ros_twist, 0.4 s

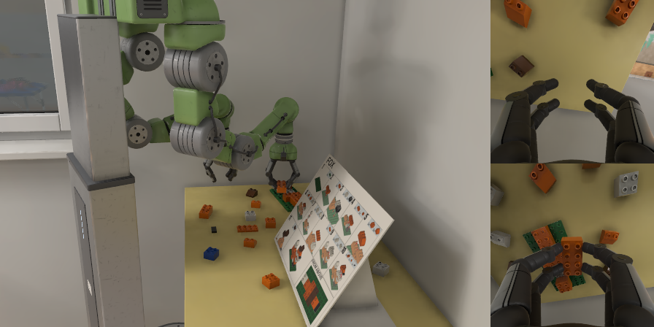R 482 14 81, -1 0 -100, -84 54 1, 25, tips 18 -20 145, 18 21 146, -18 20 145, -18 -20 146. L 343 194 74, 0 0 -100, -97 25 1, 42, tips 19 29 147, 18 -29 147, -18 -29 147, -18 28 146. Base. Camera -354 -1172 654, 48 82 -33, 87 -50 1

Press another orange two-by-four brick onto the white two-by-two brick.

right_twist: {linear: {x: 0.123, y: 0.046, z: -0.012}, angular: {x: 0.01, y: -0.01, z: 0.68}}
right_gripper: {position: 0.010}
right_thumb: {thumb_x: 0.000, thumb_y: 0.000, thumb_z: 0.000}
right_index: {index_x: 0.000, index_y: 0.000, index_z: 0.000}
right_middle: {middle_x: 0.000, middle_y: 0.000, middle_z: 0.000}
right_ring: {ring_x: 0.000, ring_y: 0.000, ring_z: 0.000}
left_twist: {linear: {x: 0.000, y: 0.001, z: 0.000}, angular: {x: 0.00, y: 0.00, z: 0.00}}
left_gripper: {position: 0.042}
left_thumb: {thumb_x: 0.000, thumb_y: 0.000, thumb_z: 0.000}
left_index: {index_x: 0.000, index_y: 0.000, index_z: 0.000}
left_middle: {middle_x: 0.000, middle_y: 0.000, middle_z: 0.000}
left_ring: {ring_x: 0.000, ring_y: 0.000, ring_z: 0.000}
cmd_vel: {linear: {x: 0.000, y: 0.000}, angular: {z: 0.000}}
